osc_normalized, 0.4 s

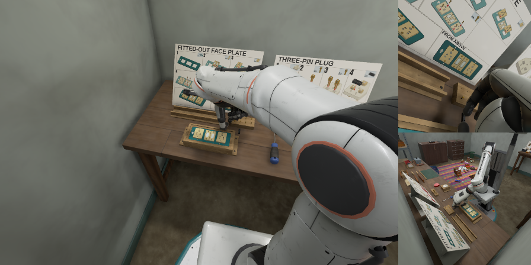R 553 145 62, -13 -20 -97, 91 -41 -4, 4, tips 24 48 154, 25 85 157, 9 62 105, -14 57 94, -31 55 84. Base. Camera 18 172 606, 65 13 -75, 20 -98 0

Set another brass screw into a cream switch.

[0.388, -0.367, -0.003, -0.223, 0.127, -0.004, 0.95, 0.000, 0.000, 0.000, 0.000, 0.000, 0.000, 0.000, 0.000, 0.000, 0.000, 0.000, 0.000, 0.000, 0.000, 0.000, 0.000, 0.000, 0.000]
